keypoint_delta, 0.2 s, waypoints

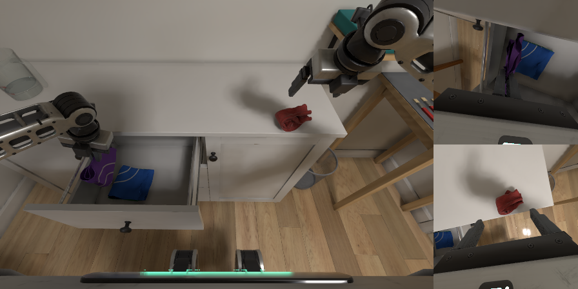R 242 281 363, 1 90 43, 100 0 -2, 100. L -376 473 292, -31 95 1, 95 31 -2, 5. Base. Head 0 54. Camera 1251, 0 81 58, 100 0 0

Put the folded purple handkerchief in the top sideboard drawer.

R500500500 L495515500496499500504501500 B500500500 E503497
